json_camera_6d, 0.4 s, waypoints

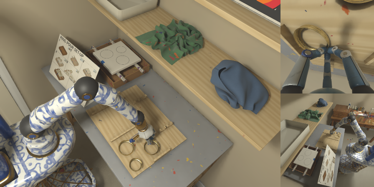R 60 266 1275, 30 58 76, -8 -77 63, 0, tips 0 -9 146, 6 4 146, -6 4 146. Base. Camera 1185, 8 -63 -78
{"arm": {"position": [0.060, 0.266, 1.275], "rotation": [-0.950, 0.252, 0.184, -0.083, -0.774, 0.628], "gripper": 0.000, "thumb": [0.000, -0.009, 0.146], "index": [0.006, 0.004, 0.146], "middle": [-0.006, 0.004, 0.146]}, "base": [0.000, 0.000, 0.000]}

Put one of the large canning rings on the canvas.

{"arm": {"position": [0.062, 0.248, 1.253], "rotation": [-0.950, 0.251, 0.183, -0.083, -0.774, 0.628], "gripper": 0.000, "thumb": [0.000, 0.001, 0.141], "index": [-0.007, -0.004, 0.137], "middle": [0.007, -0.004, 0.137]}, "base": [0.000, 0.000, 0.000]}
